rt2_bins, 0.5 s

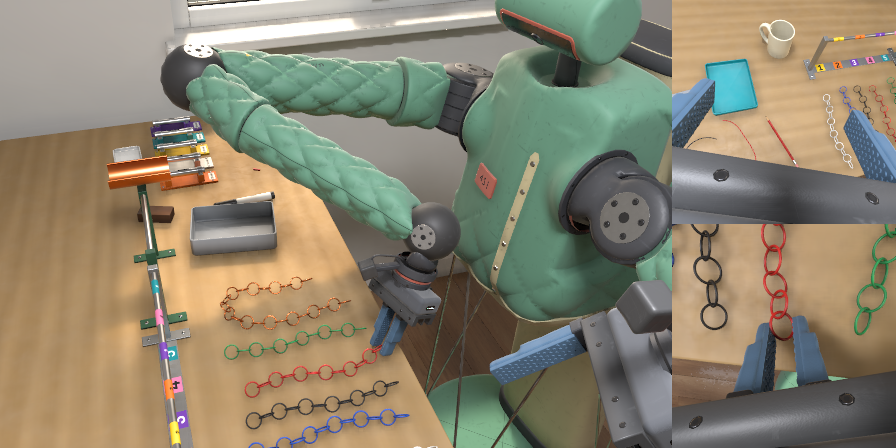R 451 121 32, 39 6 -92, 16 -99 0, 16. L 592 555 402, 67 -41 -62, -53 -85 -1, 110. Camera 852 786 817, -35 -74 -58, -90 43 0

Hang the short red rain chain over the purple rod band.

0 171 123 194 129 124 123 255 128 128 128 128 128 128 0
